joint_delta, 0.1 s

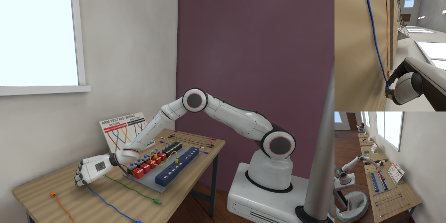R joints -20 58 80 -39 -38 -20, 847 369 35, 82 8 -56, -2 99 11, 0, tips 18 51 176, 25 81 179, 9 63 90, -14 60 80, -31 59 73. Torso joints 520. Base. Camera 106 748 533, 52 -83 -19, -85 -53 2

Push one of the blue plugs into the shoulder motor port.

R500428524425538566500t506523493i502475490m500501499r500501500l500500500 B500500500
